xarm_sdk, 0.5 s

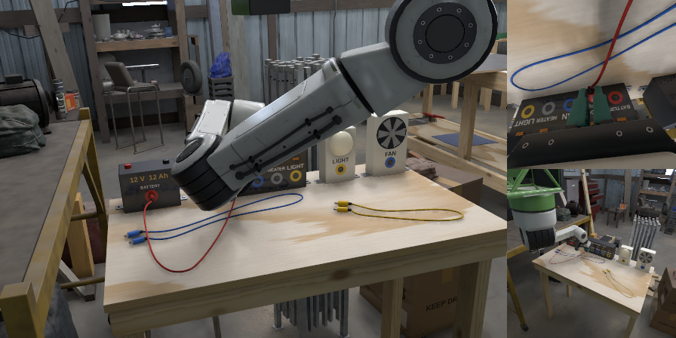R 916 120 891, 50 0 -86, 0 100 0, 12. Base. Camera -174 362 1318, 91 -23 -33, -26 -96 -5
arm.set_servo_cartesian([916.4, 120.0, 891.0, 179.8, 30.2, 179.7])
arm.set_gripper_position(113)
base.move(0.0, 0.0, 0.0)

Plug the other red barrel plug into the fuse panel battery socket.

arm.set_servo_cartesian([947.5, 167.8, 870.8, 179.9, 29.2, 180.5])
arm.set_gripper_position(4)
base.move(0.1, 0.0, 0.0)
